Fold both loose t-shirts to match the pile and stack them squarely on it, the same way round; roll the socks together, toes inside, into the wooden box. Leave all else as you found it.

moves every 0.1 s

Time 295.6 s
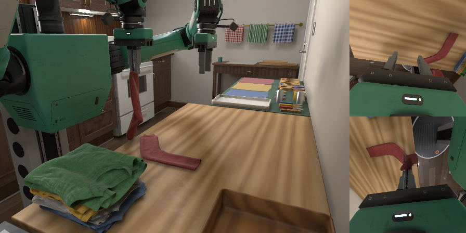C518 R467527438499600500410499543003e437460351 L525530468500600500457500410057e515501557

R495484514
R496485514
R497486514
R497488513
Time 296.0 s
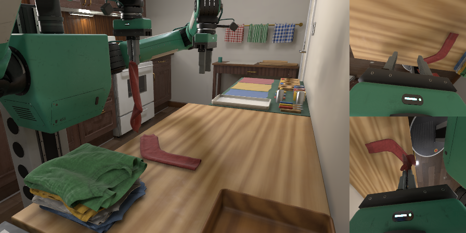C518 R465520445500600500410500543003e437456356 L525530468500600500457500410057e515501557

R497491511
R497493509
R498495507
R499497506
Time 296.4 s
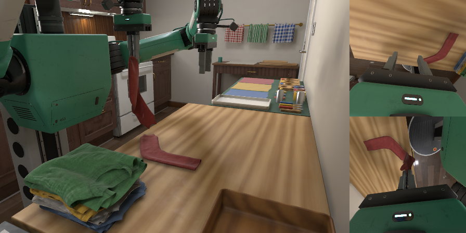C518 R465517449500600500410500543003e437454360 L525530468500600500457500410057e515501557

R499498505
R499498505
R499498504
R499499502
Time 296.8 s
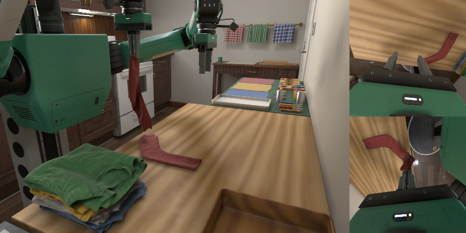C518 R465517451500600500410500543003e438454362 L525530468500600500457500410057e515501557

R499499501
hold
hold
R498500500
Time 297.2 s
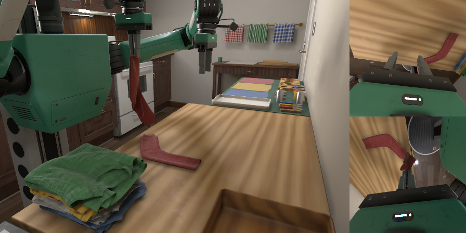C518 R465517452500600500410500543003e438454363 L525530468500600500457500410057e515501557

hold
hold
R499499500
hold
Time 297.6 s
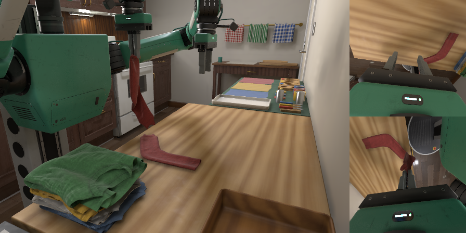C518 R465517452500600500410500543003e439454363 L525530468500600500457500410057e515501557

hold
hold
hold
hold
